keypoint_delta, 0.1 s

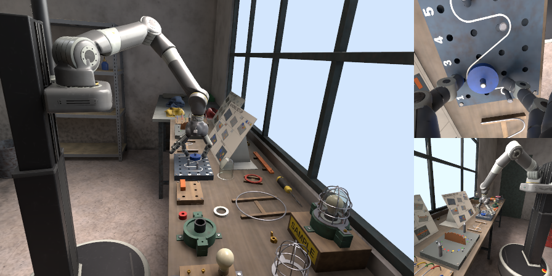R -30 475 1148, -1 100 0, -99 -1 10, 65, tips 0 -45 176, 30 119 162, 0 43 178, -30 122 159. Base. Camera 531, 2 32 95, 100 -6 0

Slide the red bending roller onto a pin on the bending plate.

R499478490505500502496500499t500500500i500506495m500501500r500502499
